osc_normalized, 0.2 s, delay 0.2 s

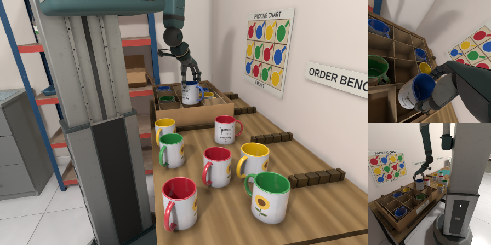R -44 416 193, 4 1 -100, -27 96 -1, 72, tips 16 3 125, 21 91 125, 4 90 125. Base. Camera 743 -205 442, -74 54 -41, 60 80 -5

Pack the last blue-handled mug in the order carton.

[-0.001, 0.002, -0.196, 0.000, 0.000, 0.000, -0.19, 0.000, 0.000, 0.000, 0.000, 0.000, 0.000, 0.000, 0.000, 0.000, 0.000, 0.000, 0.000]
